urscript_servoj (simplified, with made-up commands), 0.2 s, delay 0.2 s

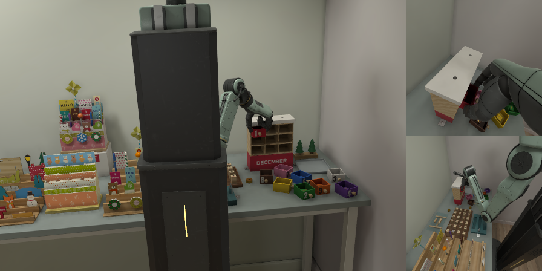R joints 34 8 135 -19 -106 45, 456 -295 216, 30 4 -95, 10 -99 -1, 32, tips 20 21 148, 20 91 150, 8 54 76, -13 52 68. Torso joints 665. Base. Camera -1219 -98 781, 94 3 -33, 1 -100 -5
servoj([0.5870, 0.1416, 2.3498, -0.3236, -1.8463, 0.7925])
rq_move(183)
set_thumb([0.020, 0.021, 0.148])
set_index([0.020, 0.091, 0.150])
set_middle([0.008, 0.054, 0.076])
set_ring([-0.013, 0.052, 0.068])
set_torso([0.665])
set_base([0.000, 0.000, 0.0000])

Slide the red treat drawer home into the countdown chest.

servoj([0.5688, 0.1576, 2.3296, -0.3336, -1.8436, 0.8057])
rq_move(217)
set_thumb([0.021, 0.034, 0.147])
set_index([0.022, 0.078, 0.148])
set_middle([0.008, 0.053, 0.076])
set_base([0.000, 0.000, 0.0001])
